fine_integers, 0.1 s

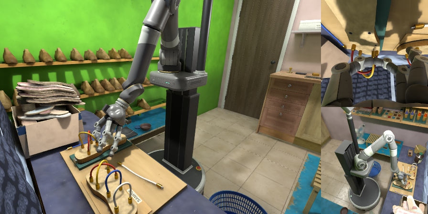R 613 103 100, 68 -4 -73, 6 100 0, 0, tips 0 -13 160, 30 94 176, 0 6 162, -30 95 177. Base. Camera 861 732 498, -66 -66 -36, -71 70 3
61296,10329,10032,707,23932,-305,0,0,-1305,15952,3034,9443,17623,0,633,16186,-3034,9472,17660,0,0,0

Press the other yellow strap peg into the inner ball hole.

61321,10306,9999,724,23944,-300,0,0,180,14872,3034,9408,17638,0,-1749,14398,-3034,9464,17667,4,0,5
